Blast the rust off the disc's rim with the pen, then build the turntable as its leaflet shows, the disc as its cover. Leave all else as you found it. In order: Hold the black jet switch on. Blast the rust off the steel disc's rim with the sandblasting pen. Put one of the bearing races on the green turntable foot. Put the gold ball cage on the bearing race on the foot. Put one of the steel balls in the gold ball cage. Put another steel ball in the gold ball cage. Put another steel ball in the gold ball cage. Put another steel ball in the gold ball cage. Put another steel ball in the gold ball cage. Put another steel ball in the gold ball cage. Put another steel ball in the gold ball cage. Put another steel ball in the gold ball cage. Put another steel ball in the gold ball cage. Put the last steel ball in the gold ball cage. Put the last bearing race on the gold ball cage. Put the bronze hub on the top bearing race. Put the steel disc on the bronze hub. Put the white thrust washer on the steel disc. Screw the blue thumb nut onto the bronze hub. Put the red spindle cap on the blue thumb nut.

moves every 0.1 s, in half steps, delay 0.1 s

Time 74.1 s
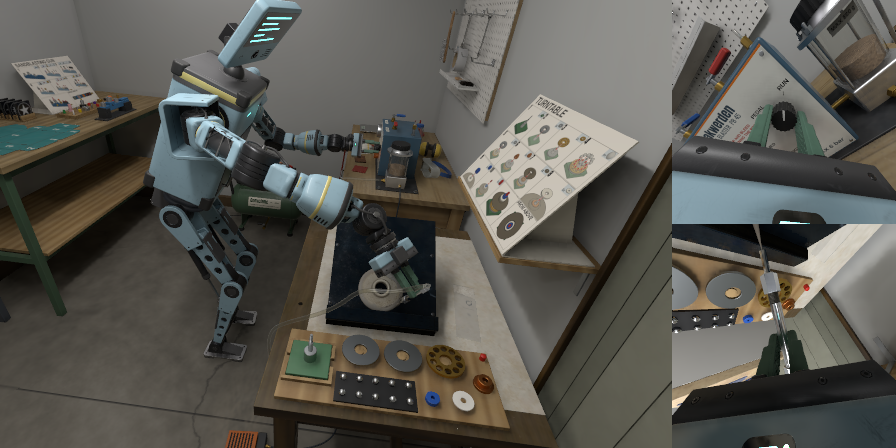C531 R563644420559564451577473558012e457584456 L563638679600499491496587451032e432644696

R514488515
R512488516
R510488516
R509488519e508486506
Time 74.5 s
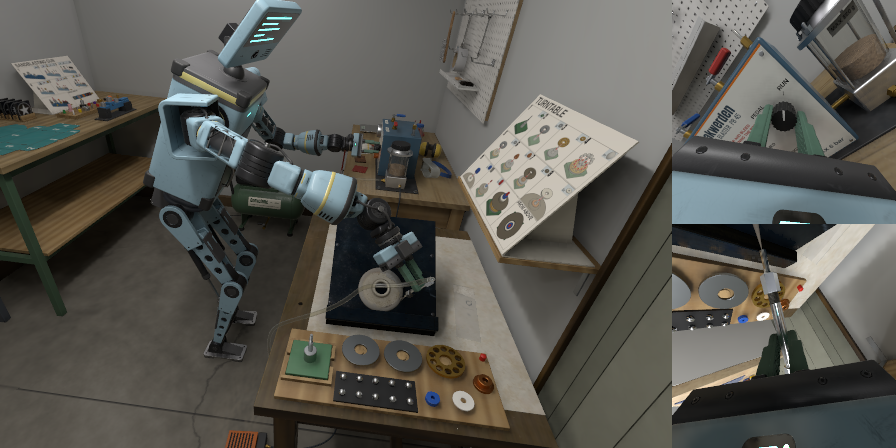C531 R566641424559564451577473558012e460583458 L563638679600499491496587451032e432644696

R506488517
R505492511
hold
hold
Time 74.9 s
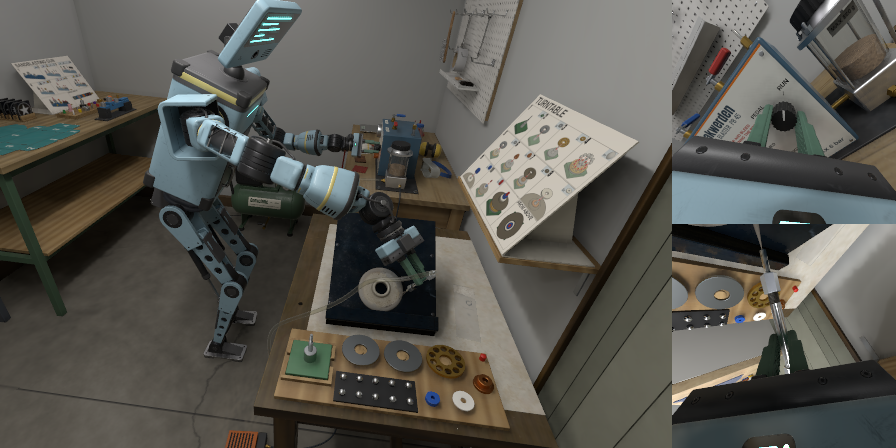C531 R567639427559564451577473558012e461581459 L563638679600499491496587451032e432644696

hold
R501494506
R501490512
R500498502
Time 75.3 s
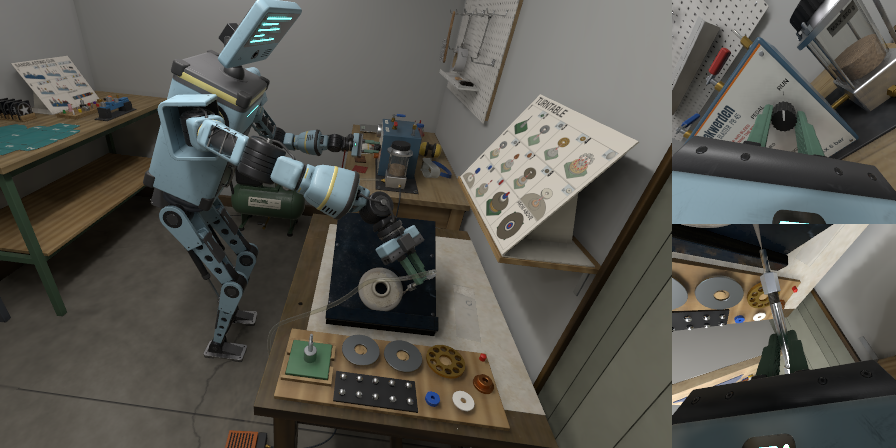C531 R567638427560564451577473558012e461580459 L563638679600499491496587451032e432644696

R496510484
R494518477
R491516480
R489516480
